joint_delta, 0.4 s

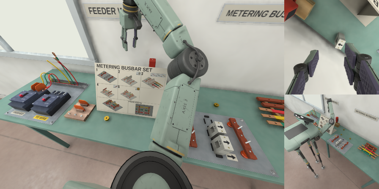R joints 17 113 -59 65 -83 112 -167, 775 202 324, 19 18 -96, -68 73 0, 45. Torso joints 618. Base. Head 12 45. Camera 236 17 500, 69 15 -71, 21 -98 0

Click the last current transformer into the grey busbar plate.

B502529500
